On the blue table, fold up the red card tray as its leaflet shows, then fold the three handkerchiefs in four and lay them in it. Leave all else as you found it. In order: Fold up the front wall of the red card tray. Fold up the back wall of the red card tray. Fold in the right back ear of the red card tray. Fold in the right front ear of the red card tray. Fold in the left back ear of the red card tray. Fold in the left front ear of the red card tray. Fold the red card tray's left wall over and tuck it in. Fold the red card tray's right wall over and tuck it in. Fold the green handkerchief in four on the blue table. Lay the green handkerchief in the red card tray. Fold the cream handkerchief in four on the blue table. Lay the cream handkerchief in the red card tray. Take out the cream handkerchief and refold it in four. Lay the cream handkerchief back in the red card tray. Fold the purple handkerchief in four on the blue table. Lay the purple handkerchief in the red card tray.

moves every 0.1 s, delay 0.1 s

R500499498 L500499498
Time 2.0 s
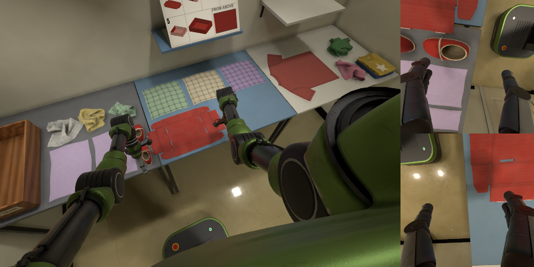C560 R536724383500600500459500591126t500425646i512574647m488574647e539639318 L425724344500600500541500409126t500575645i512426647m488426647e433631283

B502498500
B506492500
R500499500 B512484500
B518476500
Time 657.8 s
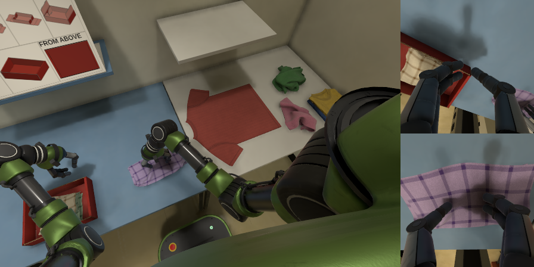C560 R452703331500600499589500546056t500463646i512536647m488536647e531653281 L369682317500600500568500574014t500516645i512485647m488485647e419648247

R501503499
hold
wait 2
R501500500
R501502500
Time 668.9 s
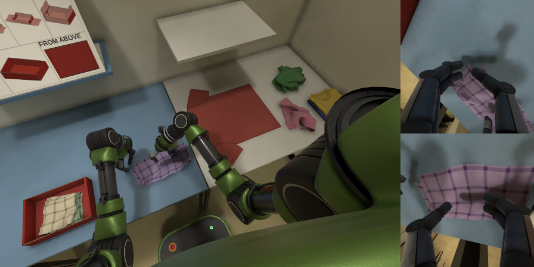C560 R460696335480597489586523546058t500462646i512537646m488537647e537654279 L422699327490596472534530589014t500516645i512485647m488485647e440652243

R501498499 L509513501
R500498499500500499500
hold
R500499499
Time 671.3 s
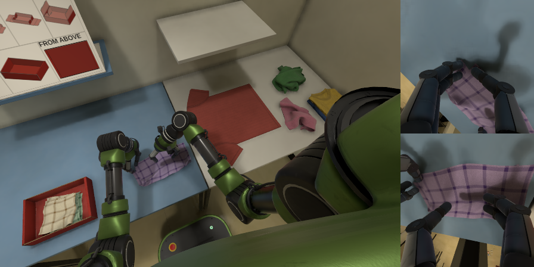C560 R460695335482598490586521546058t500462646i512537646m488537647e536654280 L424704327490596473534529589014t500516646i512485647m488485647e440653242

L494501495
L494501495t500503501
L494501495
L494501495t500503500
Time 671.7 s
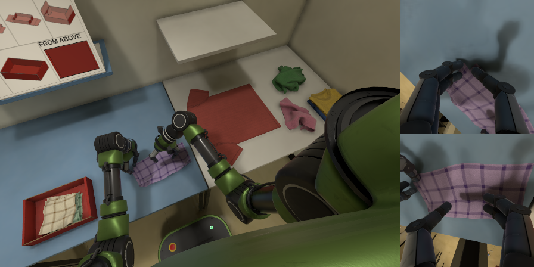C560 R460695335482598490586521546058t500462646i512537646m488537647e536654280 L422704326490596473534529590015t500517646i512485647m488485647e440653242

L494501495t500502500
L494501495
L495501495
L496501496t500501500
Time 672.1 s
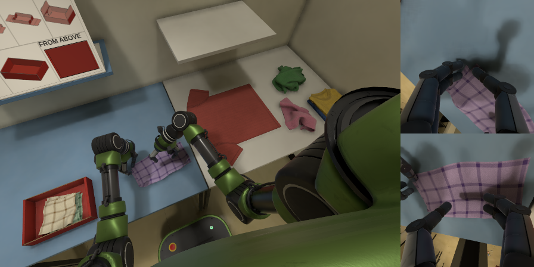C560 R460695335482598490586521546058t500462646i512537646m488537647e536654280 L421704325490596473534529589016t500518646i512485647m488485647e440653241

L497501496t500500501
L498501497t500500501
hold
Lt500499500
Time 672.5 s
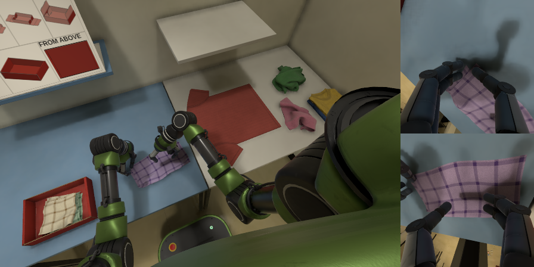C560 R460695335482598490586521546058t500462646i512537646m488537647e536654280 L419704325490596473534529589015t500517646i512485647m488485647e440653241

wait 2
L500496499
L500491498
L497484498501501500500
L494479498502502500500
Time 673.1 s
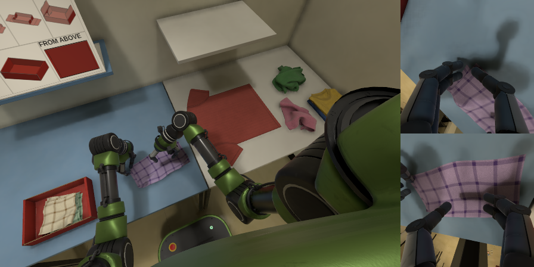C560 R460695335482598489586521546058t500462646i512537646m488537647e536654280 L419702324490596473534529589015t500516646i512485647m488485647e440653240

L485477497504505498500
L477477497506508497500
L472477496508510496500
L470477496509510496500
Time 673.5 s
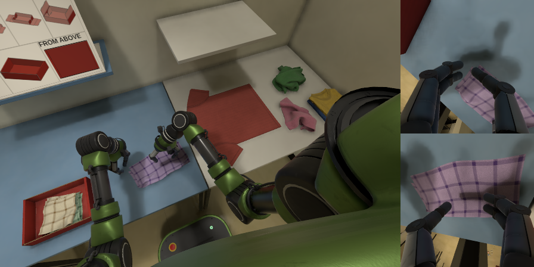C560 R460695335482598489586521546058t500462646i512537646m488537647e536654280 L412694324491598480542522588015t500516646i512485647m488485647e438653240

L469478495509510496500
L469479495508510497500
L467483494506509497500
L466488494504507498500
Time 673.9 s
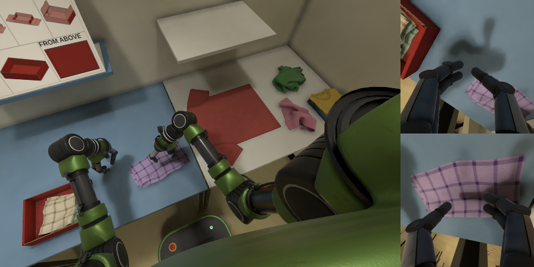C560 R460695335482598490586521546058t500462646i512537646m488537647e536654280 L403687323493599490552512585015t500516646i512485647m488485647e436653239

L464492493503506498500
L464494493503506498500
L463494492503506498500
L463494493502505498500
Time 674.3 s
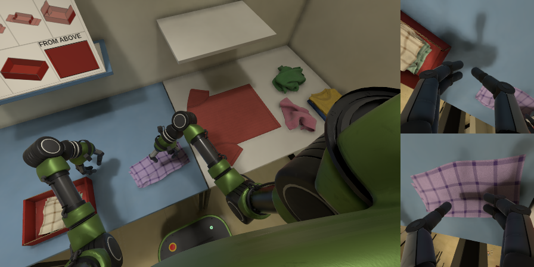C560 R460695335482598490586521546058t500462646i512537646m488537647e537654280 L389684320496600495560506580015t500516646i512485647m488485647e430651242

L464494492502505498500
L464494493502505498500
L467494493502505499500
L471495493502505499500
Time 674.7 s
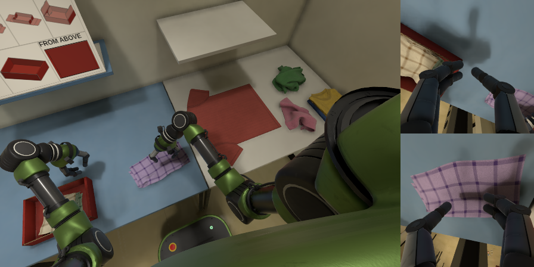C560 R460695335482598490586521546058t500462646i512537646m488537647e537654280 L376683318498600498565503576015t500516646i512485647m488485647e423649245

L478496495502504499500
L484497496
L491497498
L497498498500501500500
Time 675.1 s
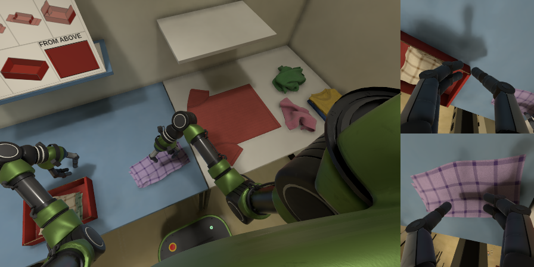C560 R460695335482598490586521546058t500462646i512537646m488537647e537654280 L370682317499600500567501574015t500516646i512485647m488485647e419648246

L500499499
hold
hold
R499500499501499499500t500502500i500499500m500498500
R497502498502499498500t500507499i500495500m500495500
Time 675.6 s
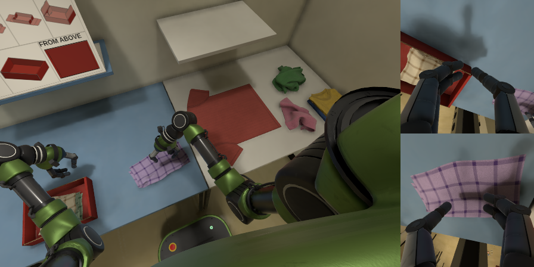C560 R460695335482598490586521546058t500462646i512537646m488537647e537654280 L369682317500600500568501574015t500516646i512485647m488485647e418648247

R494504496503499496500t500503500i500498500m500498500
R491505495503498495500t500507499i500494499m500494499
R489506494504497493500t500498500i500501500m500501500
R487508493505497492500
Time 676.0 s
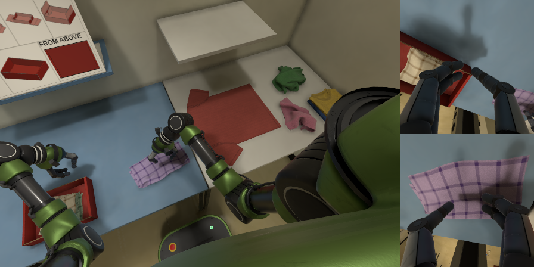C560 R458697334487599492586515549048t500468645i512533646m488533646e535653281 L369682317500600500568501574015t500516646i512485647m488485647e418648247

R487509493505497492500
R488511494505497492500
R492512495504498493500
R495512497503498495500
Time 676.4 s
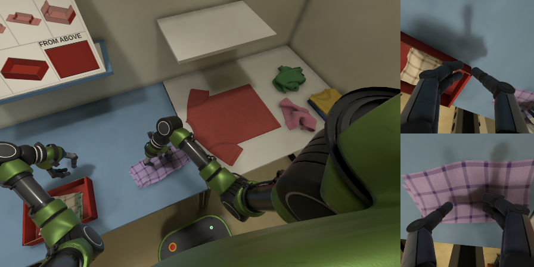C560 R453701332497600498585503552053t500464645i512535646m488535647e531653282 L369682317500600500568501574015t500516646i512485647m488485647e419648247

R498510498502499497500
R499507499502499498500
R500504499
hold
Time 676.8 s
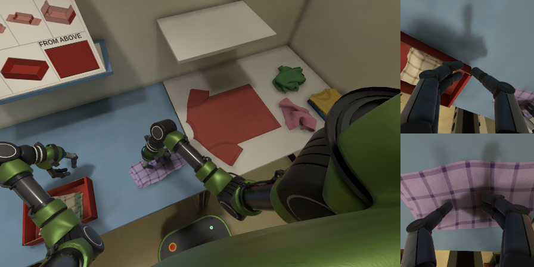C560 R452704332502600501584498554053t500464645i512535646m488535647e530652282 L369682317500600500568501574015t500516646i512485647m488485647e419648247

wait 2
R501500499
R501502499
R501503499
R502504500
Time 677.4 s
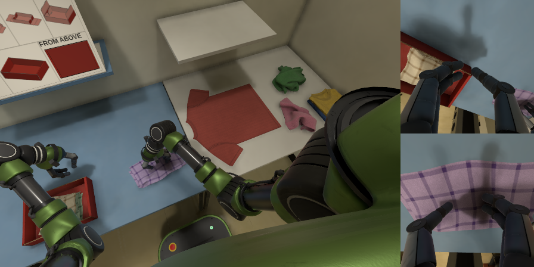C560 R452705331502600501584498554053t500464645i512535646m488535647e530652282 L369682317500600500568501574015t500516646i512485647m488485647e419648247

R502504500
hold
hold
Rt500499501
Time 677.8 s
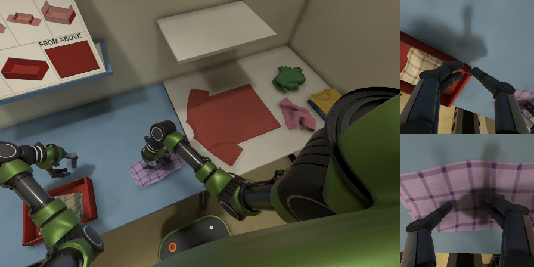C560 R452705332501600501584499554053t500464645i512535646m488535647e530652282 L369682317500600500568501574015t500516646i512485647m488485647e418648247

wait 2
Rt500508500i500492500m500492500
Rt500512500i500488500m500488500
Rt500512500i500488500m500488500
R502503499t500503500i500498500m500497500
Rt500509498i500493498m500493498
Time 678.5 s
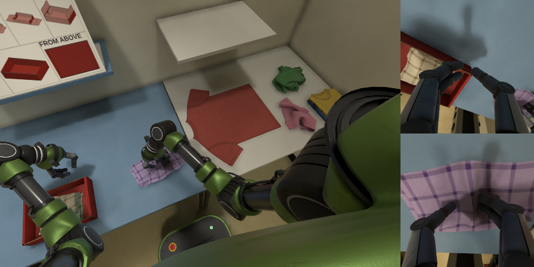C560 R452705332501600501584499554036t500472645i512525647m488526647e530652282 L369682317500600500568501574015t500516646i512485647m488485647e418648247

Rt500515496i500489497m500488497
Rt500516495i500487497m500487497
R502503499t500512496m500490497
Rt500506499i500494499m500494499
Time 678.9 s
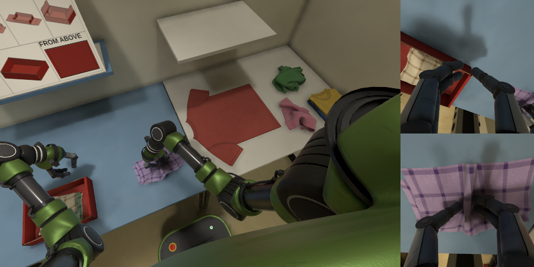C560 R452706332501600501584498554013t500486642i512516644m488516644e530652282 L369682317500600500568501574015t500516646i512485647m488485647e419648247

Rt500500502i500499501m500499501
R501502499t500496503i500501502m500501502
Ri500502502m500502502
Rt500496503
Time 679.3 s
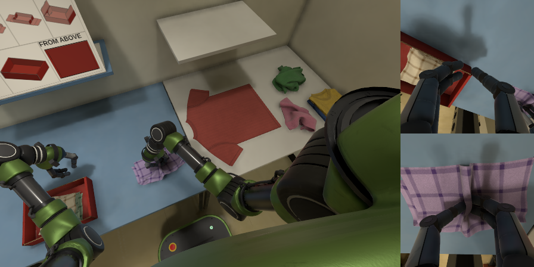C560 R452706332502600501584498554005t500489642i512511644m488512644e530652282 L369682317500600500568501574015t500516646i512485647m488485647e418648247

Rt500495503i500503502m500503502
hold
R501504500
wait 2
Rt500498501i500500501m500500501
R502503499t500504499i500496499m500496499
Rt500509496i500492497m500492497
